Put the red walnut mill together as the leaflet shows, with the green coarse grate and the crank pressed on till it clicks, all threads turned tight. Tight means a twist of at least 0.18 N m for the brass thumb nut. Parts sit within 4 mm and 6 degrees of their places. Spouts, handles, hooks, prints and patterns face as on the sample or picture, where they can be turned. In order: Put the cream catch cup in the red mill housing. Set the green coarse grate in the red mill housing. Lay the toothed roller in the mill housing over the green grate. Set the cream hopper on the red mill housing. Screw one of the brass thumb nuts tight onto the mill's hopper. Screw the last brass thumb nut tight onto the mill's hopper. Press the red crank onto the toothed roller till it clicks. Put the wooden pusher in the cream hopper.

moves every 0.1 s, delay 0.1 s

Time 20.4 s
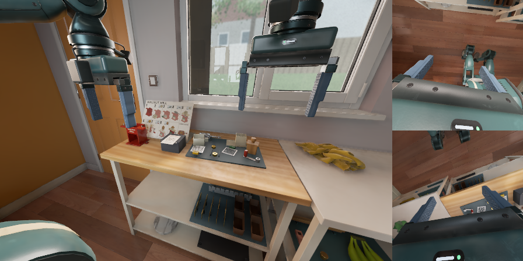C522 R538514314499600501410499544110e563481247 L451523322500600500590500457110e400489271 E526522

hold
R500498500 L500498500
R500492500e500492500 L500492500e500492500
R500484500e500483500 L500484500e500483500
R500477500e500479500 L500477500e500478500
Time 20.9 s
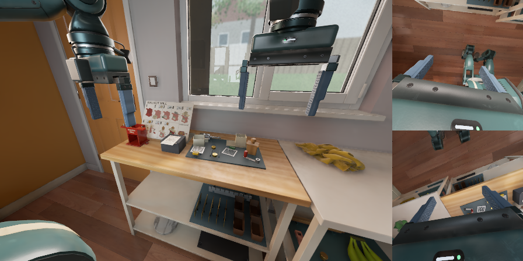C522 R538513314499600501410499544110e562482247 L451523322500600500590500456110e400490271 E526522

R500474500e499479501 L500475500e501478500
R500477500e499480501 L500476500e501478500
R500478500e499479500 L500478500e501479500
R500480500e500480500 L500479500e500479500
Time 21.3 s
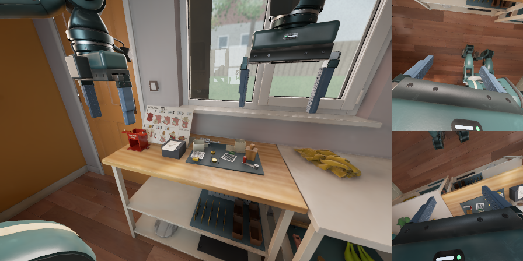C522 R538512314499600501410499544110e562482247 L451522322500600500590500456110e400489271 E526522

R500481500e501480500 L500481500e500480500
R500480500e500480500 L500480500e500480500
R500482500e501480499 L500483500e499481500
R500488500e502481498 L500489500e497484500
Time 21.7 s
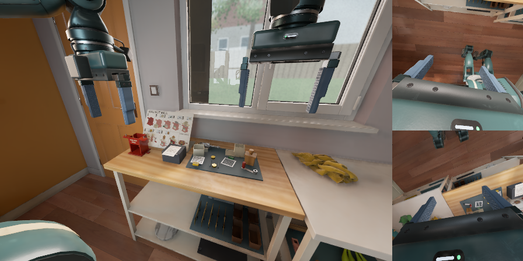C522 R538512314499600501410499544110e562482247 L451522322500600500590500456110e400489271 E526522

L500496500
hold
hold
hold
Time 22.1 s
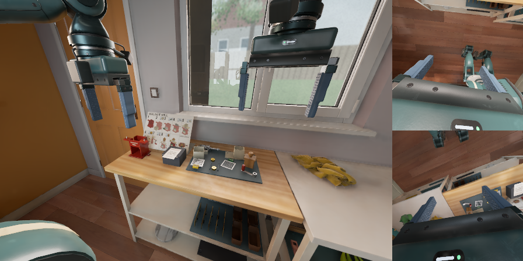C522 R538514314499600501410499544110e563481246 L451524322500600500590500457110e400489271 E526522

hold
B501501501
B503503504
B507506510
B512511517
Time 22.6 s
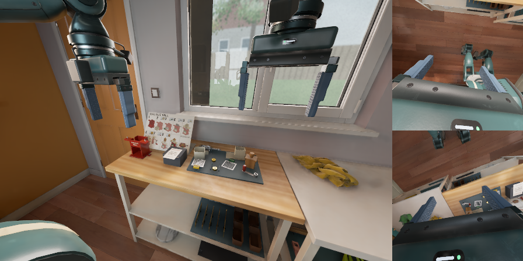C522 R538513314499600501410499544110e563481246 L451523322500600500590500456110e400489271 E526522

B516515523
B520519529
B524522534
B528526539
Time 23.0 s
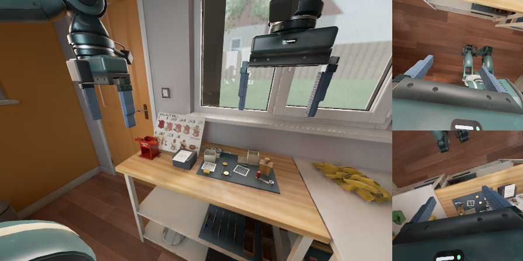C522 R538513314499600501410499544110e563481244 L451523322500600500590500457110e401489270 E526522

B530529544
B532531547
B535534551
B538537555
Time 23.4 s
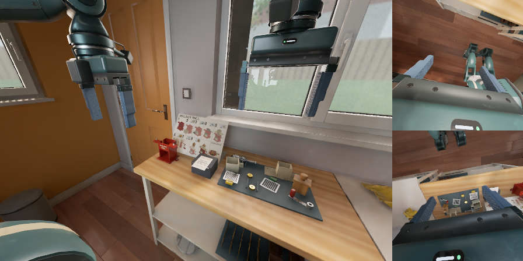C522 R538513314499600501410499544110e564481243 L451523322500600500590500457110e401489270 E526522

B539538556
B540539559
R499500500 B540540559
B540540560
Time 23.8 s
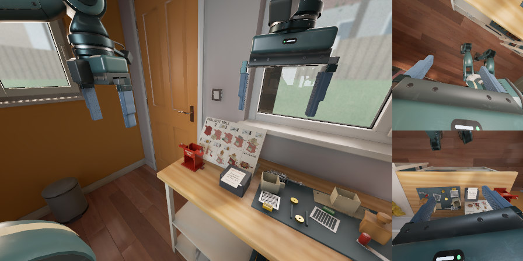C522 R538514314499600501410499544110e562481246 L451523322500600500590500457110e400489271 E526522

B541540560
B541540560
B540539558
B538538556
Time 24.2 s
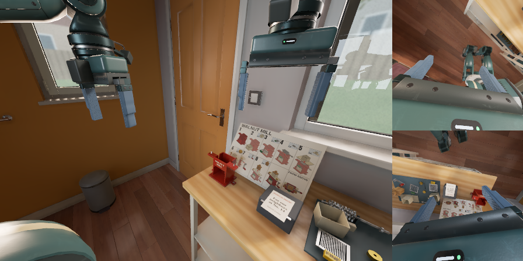C522 R538514314499600501410499544110e564481242 L451523322500600500590500456110e402489270 E526522

B536536554
B534533550
B532531547
B529528542
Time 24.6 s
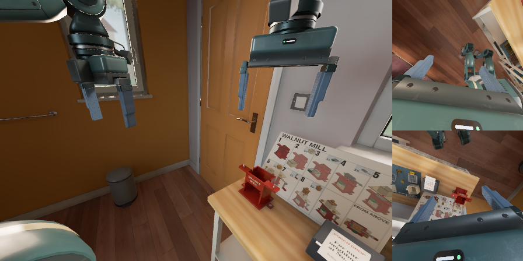C522 R538514314500600501410499544110e563481247 L451523322500600500590500457110e400489271 E526522

B526525537
B523521533
B519518528
B515514521
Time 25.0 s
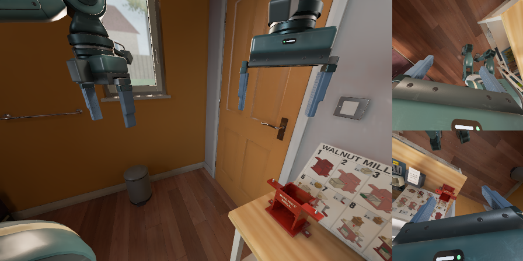C522 R538514314500600500410499544110e563481244 L451523322500600500590500456110e401489270 E526522

B511510515
B506505509
B502502504
hold
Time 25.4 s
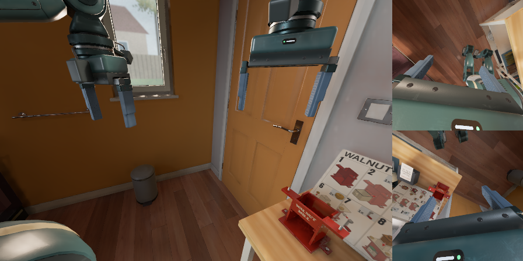C522 R538514314499600501410499544110e563481246 L451523322500600500590500456110e400489271 E526522

hold
hold
hold
E490501
E466505
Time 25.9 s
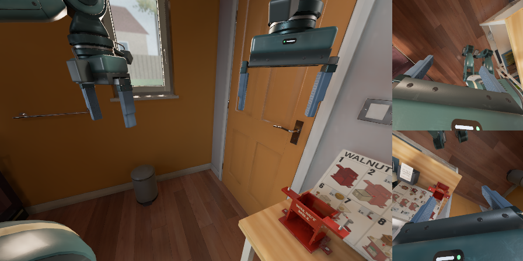C522 R538514314499600501410499544110e562481247 L451523322500600500590500456110e400489271 E526522

E433510
E401514
E380517
E374518
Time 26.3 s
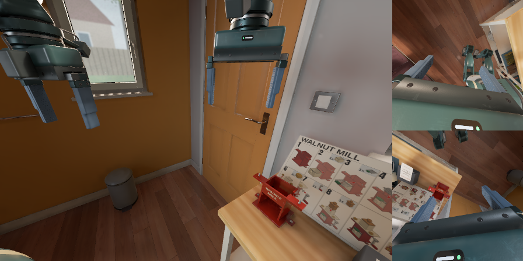C524 R517513321499600501402499522110e556480261 L430523308500600500598500478110e392488247 E513524

E385516
E411512
E447507
hold
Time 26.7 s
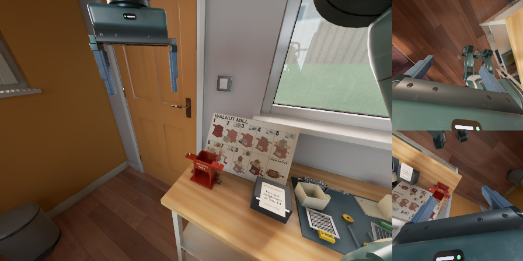C528 R469511318499600500404499472110e532478284 L399521265500600500596500528110e395486193 E484528

hold
hold
hold
hold
hold
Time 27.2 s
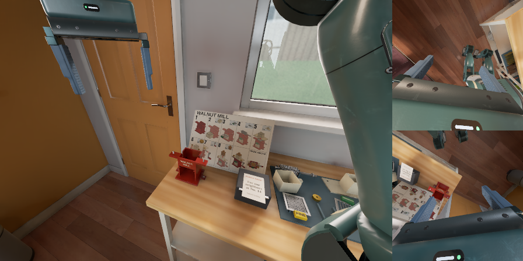C528 R461511315499600500407499464110e527478287 L396521257500600500593500536110e399486184 E479529

R507503501500502500460 L495500497500497500500e494505498
R515507503500506501460e521496506 L488500493500493500500e492509495
R528511506500511502460e538497511 L478500487500488500500e495510491
R540516509500515503460e552499515 L470500483500484500500e497510488
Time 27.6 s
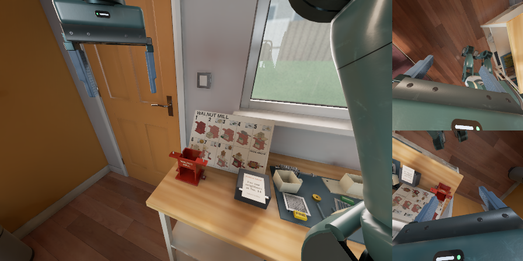C528 R464512316499600500405499468098e532477288 L394521255500600500591500541110e397488183 E479529

R550520510499518504460e563504518 L466499480500482500500
R555523511499520504460e567512519 L465499479500481500500
R557524512499521503462e566519517 L466500480500482500500
R559525512498522503500e565526515 L467500481500483501500
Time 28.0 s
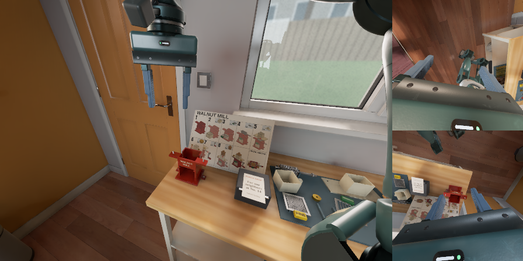C528 R488522321493600500400493498057e557479295 L378520246501600500575499566110e395492178 E479529

R558524512498522503500e562532511 L475500486499487501500
R557524513498522503500e559534504 L484500491499491500500
R558524513498521504500e556539499 L492500496
R558524513497521504500e553542495 L497500498500499501500
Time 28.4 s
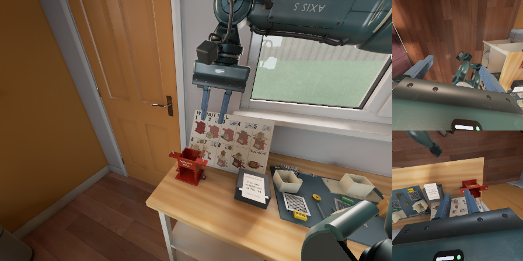C528 R513533326487599500406488531033e585492300 L368521241501600500563499578110e395494176 E479529

R557524512497522503500e548547493
R558524512496522503500
R557524513496521503500
R558524513496521503500
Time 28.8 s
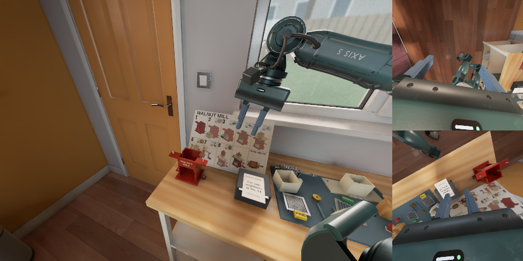C528 R538544332481598500422485560033e607513296 L368521240500600500563500578110e395494176 E479529

R558524513496521503500
R558524513496521503500
R558524513495521503500
R558524513494521503500
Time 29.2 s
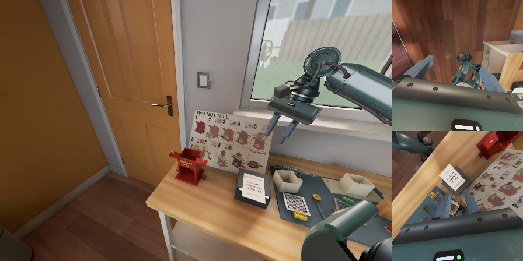C528 R563555337476597501445486582033e619534287 L368521240500600500563500578110e395494176 E479529

R559524513494521503500
R560523513494521503500
R559524513494521503500
R557523513494521503500
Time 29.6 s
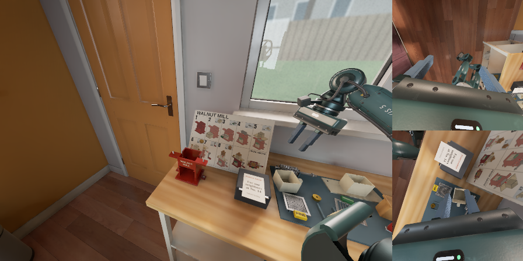C528 R588566342470595500475492596033e623548280 L368521240500600500563500578110e395494176 E479529

R551520512495518502500
R543517510496515502500
R529511507497510501500
R517506505498506501500
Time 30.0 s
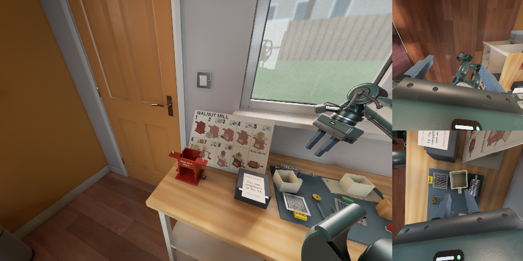C528 R609574346466594501500499600033e624551276 L368521240500600500563500578110e395494176 E479529

R507502503 L500500500
R502500501
hold
hold
hold
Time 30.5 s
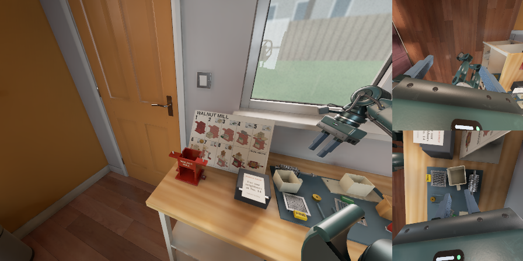C528 R612575347466594501503500600033e624550277 L368521240500600500563500578110e395494176 E479529

hold
R499506500
R498515500500501500500
R497529498500503500500
R496540498500504500500
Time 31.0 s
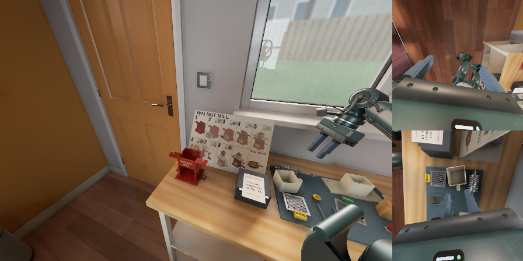C528 R611578347466594501504500600033e624551276 L368521240500600500563500578110e395494176 E479529

R495545497500505500500
R495541498501504500500
R497530498501503500500
R498518498500502500500
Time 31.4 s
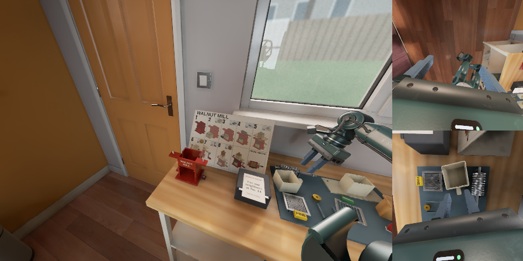C528 R609596346466594503510500599033e625556270 L368521240500600500563500578110e395494176 E479529

R499508499
hold
hold
hold
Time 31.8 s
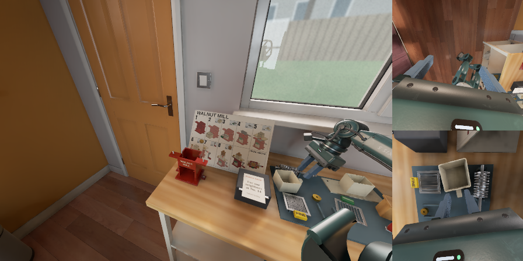C528 R609601346466594504512500599033e625557269 L368521240500600500563500578110e395494176 E479529

R500505500
R501512501
R501521501
R500526500
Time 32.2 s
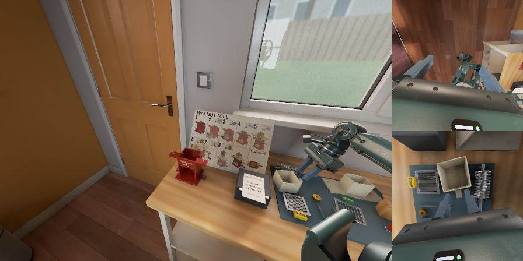C528 R609605346466594504512500599033e625557269 L368521240500600500563500578110e395494176 E479529

R500526500e501494500
R500521500e501491501
R500513500e501492500
R500507500 L500500500
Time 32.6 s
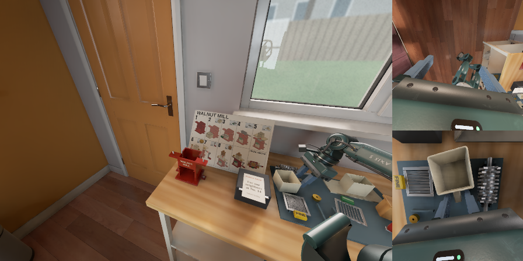C528 R609615346466594504513500599033e626554269 L368521240500600500563500578110e395494176 E479529

R500503500
hold
hold
R500500500500500500478
hold
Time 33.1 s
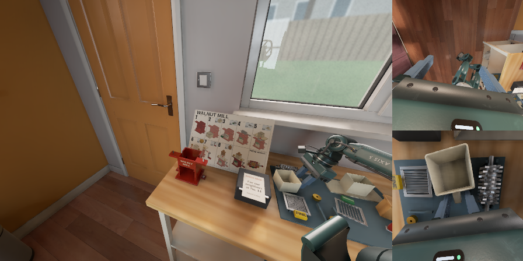C528 R609616346466594504513500599033e626553270 L368520240500600500563500578110e395494176 E479529

hold
hold
hold
hold
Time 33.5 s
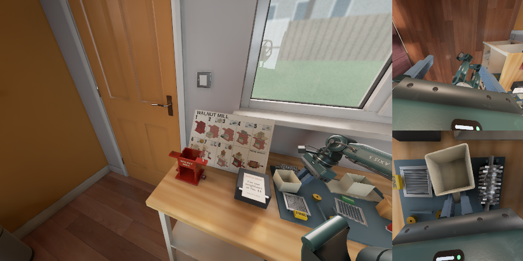C528 R609616346466594504513500599015e626553269 L368520240500600500563500578110e395494176 E479529

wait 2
R500496500
R500490500
R499479500500503500500
R497468500500506499500
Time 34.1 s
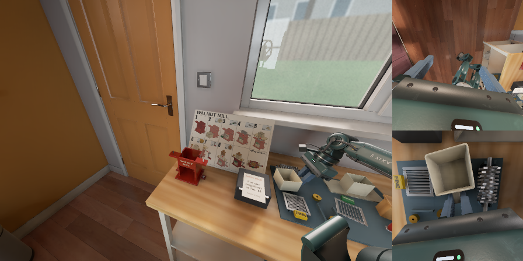C528 R609614346467594504513500599015e626553269 L368520240500600500563500578110e395494176 E479529

R494456499500510498500
R490448498500514497500e500505494
R485445496501517497500
R480444495501518497500
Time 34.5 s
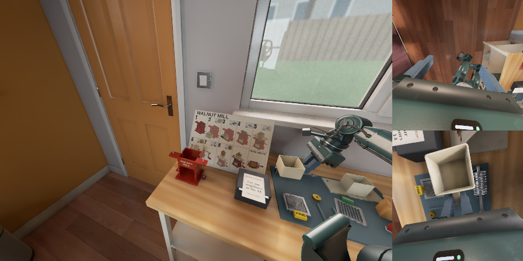C528 R605593346471595510530499595015e626555266 L368521240500600500563500578110e395494176 E479529

R474447492500518497500
R468450491501518498500
R462455489502519499500
R458461487502519499500e497492516
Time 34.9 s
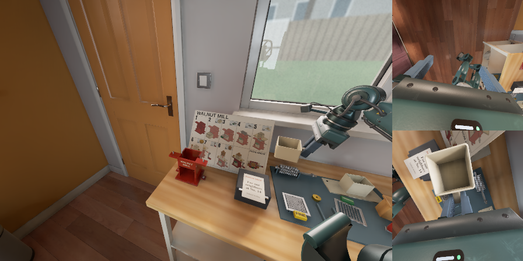C528 R593570342480596519555495584015e626553268 L368521240500600500563500578110e395494176 E479529

R453466486502518499500e496488521
R449472485503518500500
R446479484503519500500
R444485484503518501500
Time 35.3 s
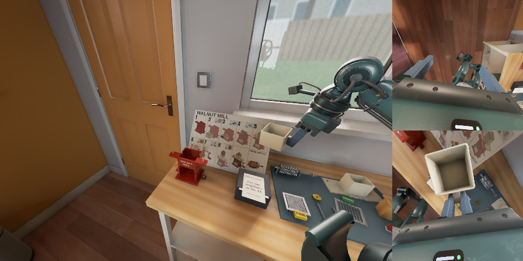C528 R572556335488596527575491565015e625547276 L368520240500600500563500578110e395494176 E479529

R442491484503518502500
R442497484504518502500
R442503484504518502500e473462536
R442509485504518502500
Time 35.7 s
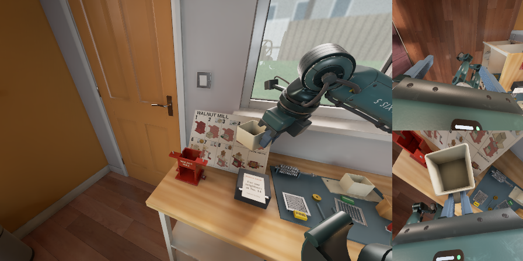C528 R548553328497594535590488542015e618534291 L368520240500600500563500578110e395494176 E479529

R443514486505518502500
R444520487505518503500
R446526489506518504500e438469536
R449532490506517503500
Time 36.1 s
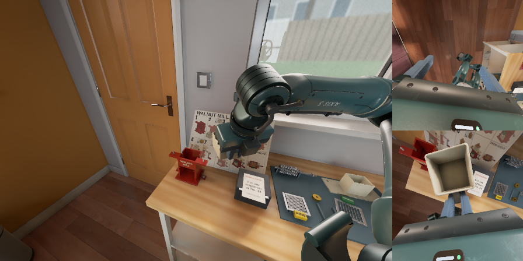C528 R524560323505591542598487515015e598517308 L368521240500600500563500578110e395494176 E479529

R454538493506517503500
R458542496506517504500
R465548499507517505500
R471551502507517504500e441518516
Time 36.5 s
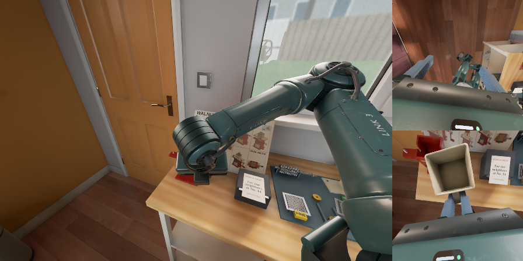C528 R504577320514586548599491488015e568512321 L368521240500600500563500578110e395494176 E479529

R478551506507515504500e450524511
R484548510507513504500e462527508
R488540512505510503500
R490529512503507502500
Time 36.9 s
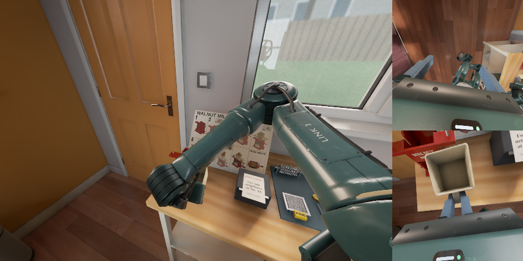C528 R496598323521582554594498467015e546522326 L368521240500600500563500578110e395494176 E479529

R491518510
R494509507
R497503504
hold
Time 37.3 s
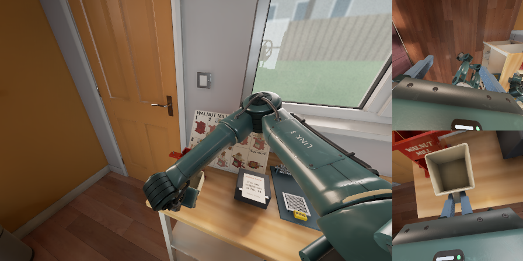C528 R492605327522581554593500463015e541528327 L368521240500600500563500578110e395494176 E479529

hold
hold
R495504504497501501500
R489510508492501503500
R483517513487500505500
